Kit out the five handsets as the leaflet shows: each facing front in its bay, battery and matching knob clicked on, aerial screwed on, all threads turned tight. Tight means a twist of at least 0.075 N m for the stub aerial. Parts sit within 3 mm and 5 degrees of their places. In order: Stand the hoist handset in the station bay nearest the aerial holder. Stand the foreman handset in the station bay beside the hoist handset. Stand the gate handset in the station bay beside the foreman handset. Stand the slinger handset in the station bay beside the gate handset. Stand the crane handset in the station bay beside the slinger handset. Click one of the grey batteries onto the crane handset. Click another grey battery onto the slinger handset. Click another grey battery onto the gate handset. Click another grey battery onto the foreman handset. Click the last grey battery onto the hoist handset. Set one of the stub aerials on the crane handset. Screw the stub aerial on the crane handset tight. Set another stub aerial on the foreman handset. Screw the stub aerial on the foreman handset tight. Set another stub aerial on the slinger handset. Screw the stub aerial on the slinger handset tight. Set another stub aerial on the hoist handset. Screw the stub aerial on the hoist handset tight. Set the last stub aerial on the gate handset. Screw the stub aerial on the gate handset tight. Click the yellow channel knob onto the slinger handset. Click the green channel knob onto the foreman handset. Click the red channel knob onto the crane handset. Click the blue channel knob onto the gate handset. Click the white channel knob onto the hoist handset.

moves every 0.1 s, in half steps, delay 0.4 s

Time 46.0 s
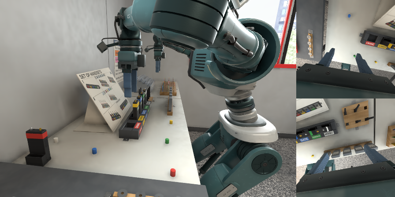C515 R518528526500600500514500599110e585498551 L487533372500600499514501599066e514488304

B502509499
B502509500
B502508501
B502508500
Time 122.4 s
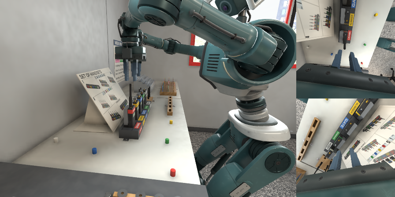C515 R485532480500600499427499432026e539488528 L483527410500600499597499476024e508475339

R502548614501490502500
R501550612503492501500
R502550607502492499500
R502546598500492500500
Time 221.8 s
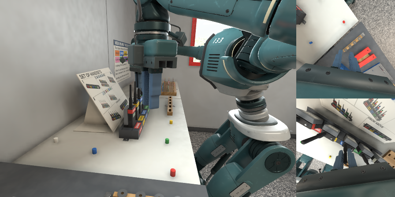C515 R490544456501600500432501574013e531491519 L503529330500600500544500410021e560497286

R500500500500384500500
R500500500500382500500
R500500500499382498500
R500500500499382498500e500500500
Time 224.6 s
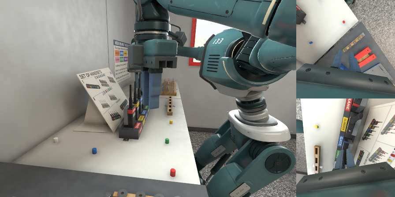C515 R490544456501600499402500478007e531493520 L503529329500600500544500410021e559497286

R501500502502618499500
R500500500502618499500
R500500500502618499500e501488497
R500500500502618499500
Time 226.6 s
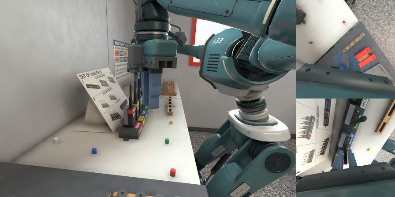C515 R490544456500600499587500549014e532488519 L503529330501600500544500410021e559497286

R500500500500382500500
R500500500500382500500
R500500500500382500500
R500502500499382498500e501500502
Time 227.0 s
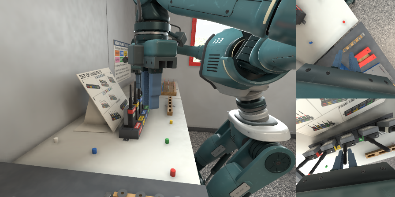C515 R490544456500600500515500599014e531489519 L503529330501600500544500410021e559497286

R500500500499384498500
R500498500498384501500
R500500500498382501500
R500500500500382500500
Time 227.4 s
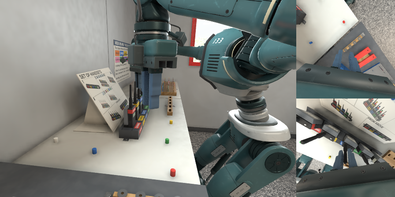C515 R490544456500600500432500573014e531491519 L503529330500600500544500410021e559497286

R500500500500382500500
R500500500500382500500
R500500500500382500500
R500502500500382500500
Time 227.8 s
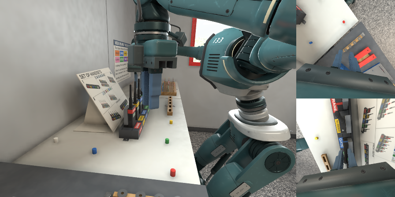C515 R490544456500600499400500493014e531492520 L503529330501600500544500410021e560497286

R500500500500384500500e500502500
R500500500500384500500
R500500500500382500500
R500500500499382498500
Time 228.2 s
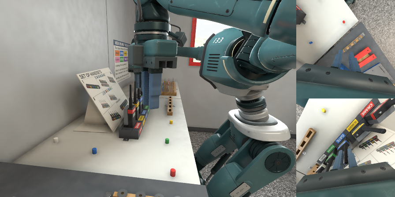C515 R490544456500600499443499418014e531494520 L503529330501600500544500410021e560497286

R500500500499390498500
R500500500500432500500
hold
hold
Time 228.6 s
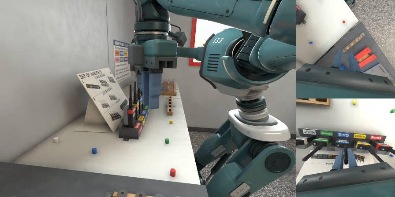C515 R490544456500600499529499404014e531495520 L503529329501600500544500410021e560497286

R500500500500500500500
hold
hold
R500500500500546500486e499492498
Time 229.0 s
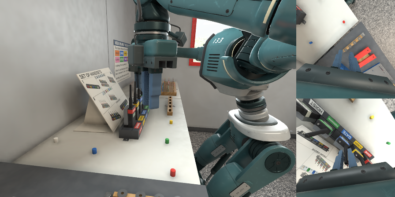C515 R490544456500600499573499432014e531496520 L503529330500600500544500410021e560497286

R500500500502594499500
R500500500502610499500
R500500500501610502500
R500500500501610502500
R498500501500610500500e499492498 L500500500
R498500501500610500500
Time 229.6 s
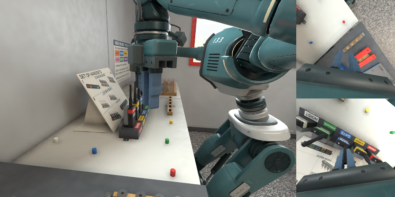C515 R490544456501600499545499411008e531495520 L503529330500600500544500410021e560497286

R501500502503610501500
R501500502503610501500
R499500503502610499500e503488501
R499500503502610499500
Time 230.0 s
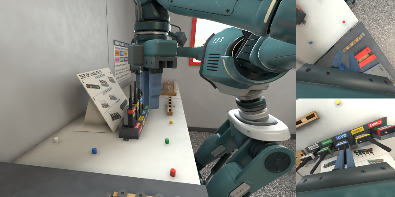C515 R490544456501600499464499407007e531494520 L503529329500600500544500410021e560496286

R501500502503610501500
R501500502503610501500
R501500502502610499500
R500500500502610499500
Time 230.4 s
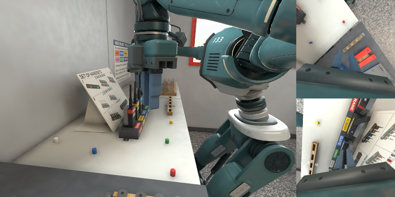C515 R490544456501600499407500464007e531493520 L503529329501600500544500410021e560497286

R500500500502610499500
R500500500502610499500
R501500502502610499500e501484497
R501500502502610499500
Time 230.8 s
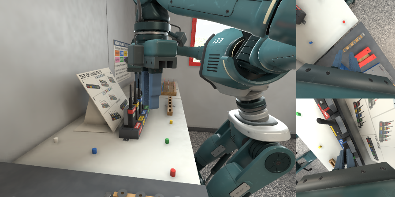C515 R490544456500600498411501546007e531492520 L503529329500600500544500410021e560497286

R503500501501610497500
R500500500501612497500
R500500500502604499500
R500500500503564501500
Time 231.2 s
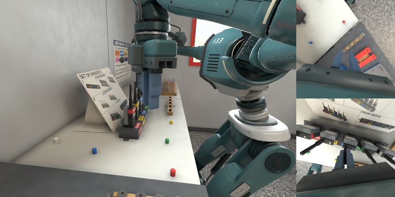C515 R490544456499600499475501597007e532490520 L503529329501600500544500410021e560497286

R499500503503524501500
hold
hold
R499500503503500501515
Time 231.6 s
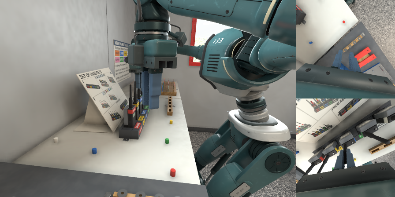C515 R490544456501600499553501585008e532489519 L503529329500600500544500410021e559497286

hold
hold
R499500498500500500500
R500496500
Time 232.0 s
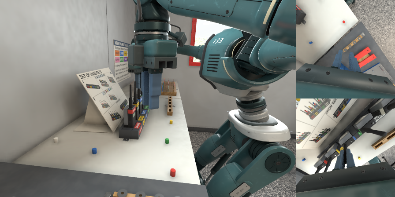C515 R490544456501600499562501579007e532489519 L503529329500600500544500410021e559497286

R502474499
R503452496500496500500
R511450490500484500500
R525462482500470500500
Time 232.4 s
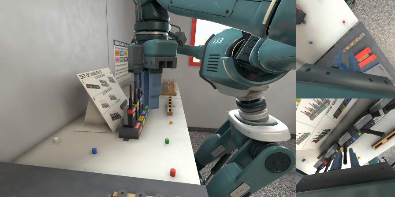C515 R490544456500600500562500579022e532488519 L503529329500600500544500410021e559497286

R542492472500448500500
R557522462500428500500
R566546458500418500500
R570560456500414500508e488522488
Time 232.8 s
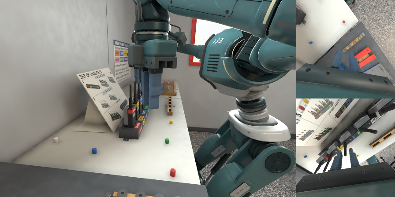C515 R491536455500600499557500582022e532485519 L503529329500600500544500410021e559497286

R570568461500412500500
R569574463500412500500
R566580467499412498500
R566582471499412498500
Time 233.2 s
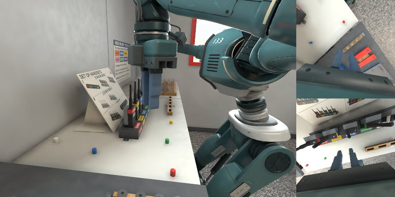C515 R503539448500600500511500599022e531487518 L503529329501600500544500410021e559497286

R565586478500412500500
R561586489500414500500
R550582508500422500500e500536496
R537572522500434500500
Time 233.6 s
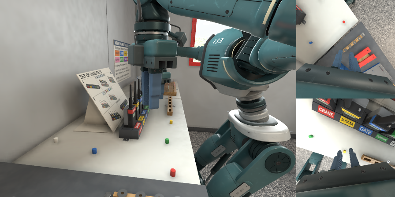C515 R518555439500600500446500584023e527495514 L503529329501600500544500410021e559497286

R519548535500456500500
R503526539499478498500
R497510526
hold
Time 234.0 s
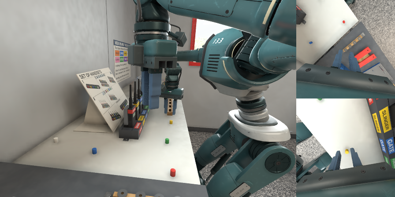C515 R531574437499600500406499535030e526504511 L503529329500600500544500410021e559497286

hold
R500500500
R500504500
R500522500501500502500
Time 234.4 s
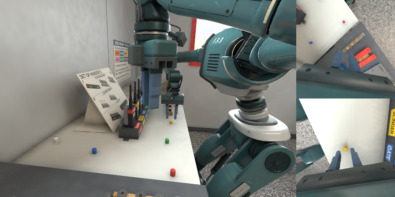C515 R533582444500600499401500513030e529507517 L503529330501600500544500410021e560497286

R500538500
R500528500
hold
hold
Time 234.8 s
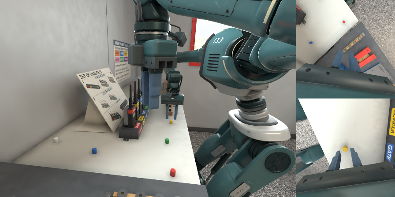C515 R533582444500600500401500514030e529507517 L503529329500600500544500410021e560497286

R500500500500500500470
hold
hold
hold
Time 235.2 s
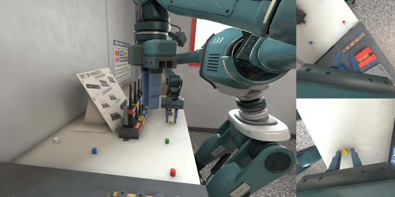C515 R533587444499600500401499514030e529510516 L503529329500600500544500410021e560497286

hold
hold
R496474500
R486446498
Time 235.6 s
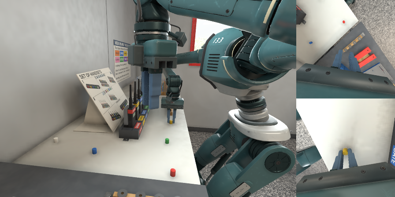C515 R533587444499600500401499514015e529510516 L503529329500600500544500410021e560497286

R464426499
R446414497500502500500
R432410496e500442500
R425412495499502498500e498442492
R419414496e497454488
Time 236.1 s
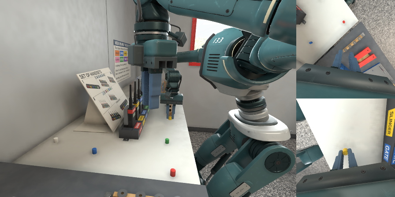C515 R531579444499600500401499513015e529507517 L503529329500600500544500410021e560497286

R413418494
R410428496500502500500
R410440496
R420466495
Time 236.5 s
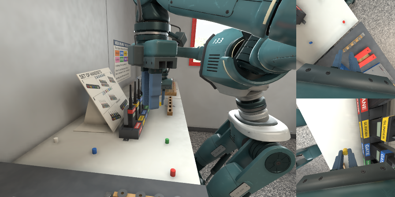C515 R515560443500600499401500515015e529494517 L503529329500600500544500410021e560497286

R437496497
R460520499
R480534500
R494526501
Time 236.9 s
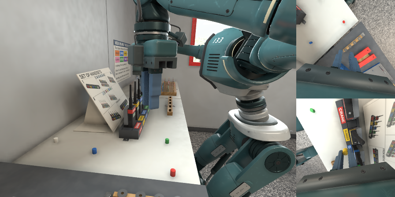C515 R496545442501600499401501516015e527488512 L503529329500600500544500410021e560497286

hold
hold
R500500500
R498502501
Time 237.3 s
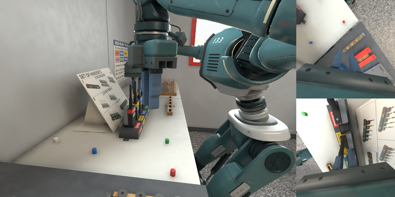C515 R488549442500600499401500516015e525490508 L503529330500600500544500410021e560497286

R498508501
R500512500
R500514500
R500516500
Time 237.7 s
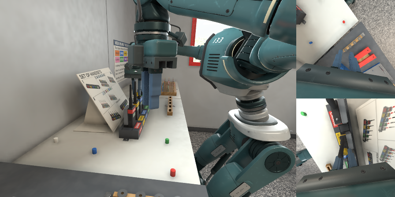C515 R488550442500600499401500516015e525491508 L503529329500600500544500410021e560497286

R500516500
R500512500
R500508500
hold
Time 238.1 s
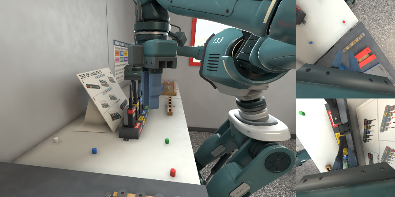C515 R488552442500600499401500516015e524492508 L503529329500600500544500410021e560497286

hold
hold
R500506500
R500514500
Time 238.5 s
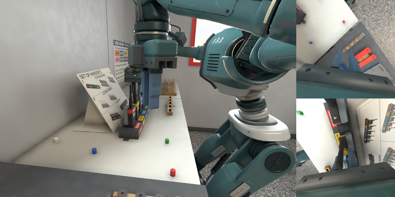C515 R488555442500600499401500516015e524493508 L503529329500600500544500410021e560497286

R498516501
R498522501
hold
R498518501
R498506501
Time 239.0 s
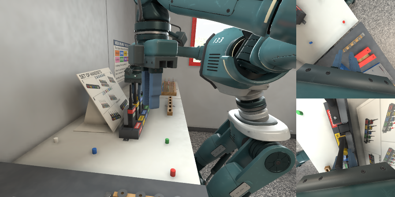C515 R488555442500600499401500516015e524494508 L503529330500600500544500410021e560497286

R498492501
R498490501
hold
hold
hold
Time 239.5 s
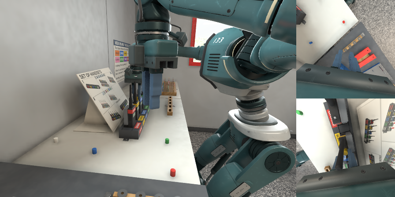C515 R488555442500600499401500516015e524494508 L503529329500600500544500410021e560497286

R500502500
R500506500500502500511
R500506500
hold
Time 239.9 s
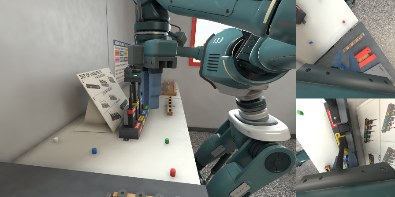C515 R488554442500600499401500516015e524493508 L503529329501600500544500410021e560497286

hold
R501496502
R505476506
R511450510
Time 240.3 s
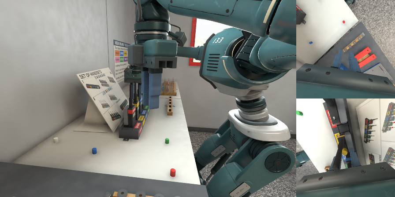C515 R488555442500600499401500517026e524494508 L503529330500600500544500410021e560497286

R523428516e517460523
R536420516e523450527
R547438500500498500500e516464515
R553468475500498500504e504480498
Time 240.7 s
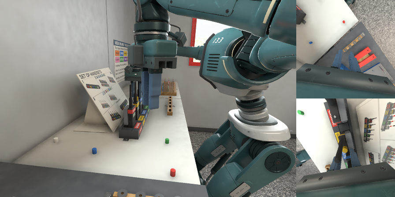C515 R489551443500600499401500516026e525493509 L503529329501600500544500410021e560497286

R555506448
R557536427
R552558418
R544570415500498500500
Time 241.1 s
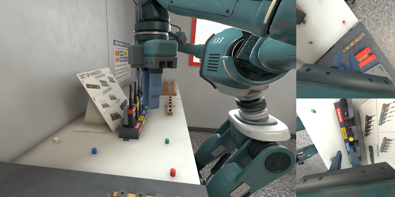C515 R497537444500600499401500516026e529484513 L503529330501600500544500410021e560497286

R541576417
R537580419
R534584418
R531584419
